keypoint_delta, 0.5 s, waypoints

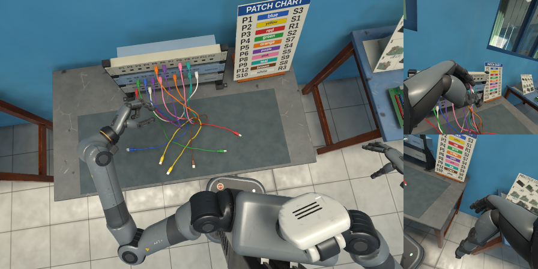R 676 972 101, -30 95 -4, -6 2 100, 96, tips 17 -13 122, 29 106 123, 6 107 125, -18 107 121. L -180 792 245, 81 55 21, 5 29 -96, 20, tips 17 -28 124, 25 -65 125, 6 -65 125, -13 -40 66. Base. Camera 1196, 0 98 21, 100 0 0

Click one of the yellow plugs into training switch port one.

R500500500t500500500i500500500m500500500r500500500 L506578525456515383509513377t500500500i500500500r500500500 B500500500
